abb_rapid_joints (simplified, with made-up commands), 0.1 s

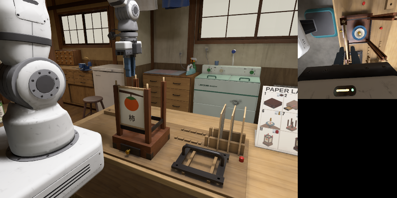R joints 4 2 128 0 50 85, 416 -25 365, 0 0 -100, 100 1 0, 18. Torso joints 588. Base. Camera -166 -444 482, 83 48 -30, 50 -87 -2
MoveAbsJ [4.0,1.7,128.4,-0.2,49.8,85.3], v10, fine, tool0;
g_MoveTo 17.8;
Set_torso [587.8];
Set_base [0.0,0.0,0.0];

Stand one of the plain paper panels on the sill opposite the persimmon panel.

MoveAbsJ [9.7,4.4,120.8,-0.1,54.5,73.0], v400, fine, tool0;
g_MoveTo 25.8;
